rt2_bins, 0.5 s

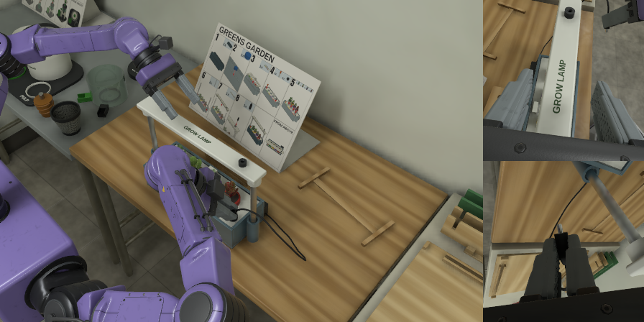R 444 -241 229, 49 -31 -82, 75 62 21, 12. L 529 7 336, 6 -80 -60, -100 -7 -1, 64. Base. Camera -16 -757 1133, 47 49 -73, 72 -70 0

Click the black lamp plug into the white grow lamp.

0 158 152 174 71 97 166 255 128 128 128 128 128 128 82 128 128 128
